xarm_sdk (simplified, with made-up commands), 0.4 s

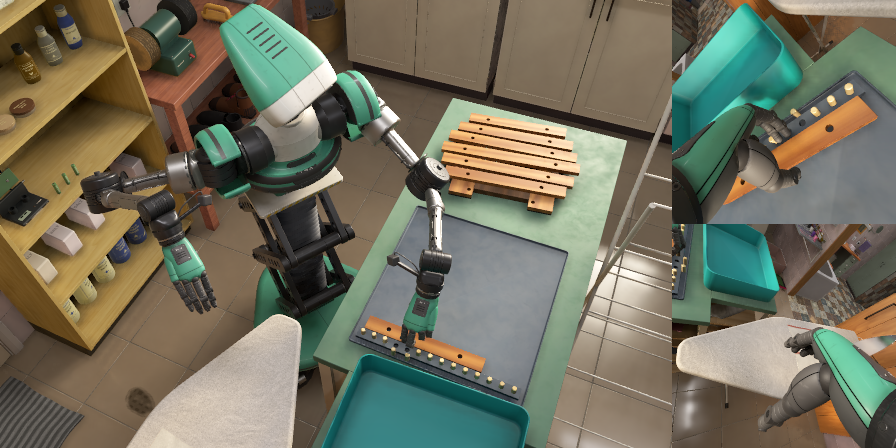R 346 -398 272, 0 0 -100, 100 0 0, 96, tips 15 -12 123, 21 106 124, 4 106 125, -12 107 122, -28 104 102. L 605 30 53, -8 12 -99, -56 82 14, 45, tips 15 -17 125, 24 -77 126, 6 -77 126, -10 -40 66, -21 -39 59. Base. Camera 1226 -470 1449, -57 28 -77, 50 86 -6
right.set_servo_cartesian([345.5, -398.3, 271.6, -179.9, 0.0, 90.0])
right.set_gripper_position(850)
right.move_thumb(15.0, -12.2, 123.0)
right.move_index(21.1, 105.7, 124.2)
right.move_middle(4.0, 106.3, 125.3)
right.move_ring(-12.5, 106.7, 121.6)
right.move_little(-28.1, 104.4, 102.2)
left.set_servo_cartesian([604.8, 30.3, 53.1, 171.8, -0.2, -145.8])
left.set_gripper_position(400)
left.move_thumb(14.9, -16.9, 124.6)
left.move_index(23.6, -77.0, 125.6)
left.move_middle(6.0, -77.2, 125.7)
left.move_ring(-9.8, -40.4, 65.7)
left.move_little(-21.4, -38.8, 59.5)
base.move(0.0, 0.0, 0.0)

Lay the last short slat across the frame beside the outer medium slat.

right.set_servo_cartesian([345.7, -397.8, 271.7, -179.9, 0.0, 90.0])
right.move_thumb(14.9, -12.0, 123.1)
right.move_index(21.1, 105.6, 124.3)
right.move_middle(3.9, 106.3, 125.3)
right.move_ring(-12.6, 106.7, 121.6)
right.move_little(-28.2, 104.3, 102.2)
left.set_servo_cartesian([600.9, 32.3, 34.5, 171.7, -0.4, -145.9])
left.set_gripper_position(397)
left.move_thumb(14.9, -16.6, 124.6)
left.move_index(23.6, -76.9, 125.5)
left.move_middle(6.0, -77.0, 125.6)
left.move_ring(-9.9, -39.8, 65.3)
left.move_little(-21.1, -38.7, 59.5)
base.move(0.0, 0.1, 0.0)
